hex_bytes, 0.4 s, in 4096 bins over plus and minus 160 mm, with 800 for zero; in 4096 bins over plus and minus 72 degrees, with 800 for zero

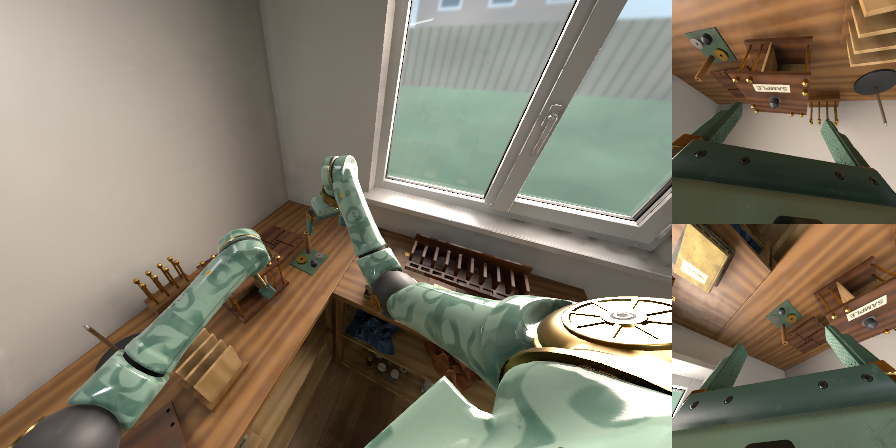R -25 418 546, -17 94 29, -86 1 -52, 110. L -246 458 399, -36 79 50, -81 0 -59, 110. Base. Head -31 37. Camera 1563, 0 61 79, 100 0 0

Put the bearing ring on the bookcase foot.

800800800800800800000800800800800800800000A2653B7E8800800
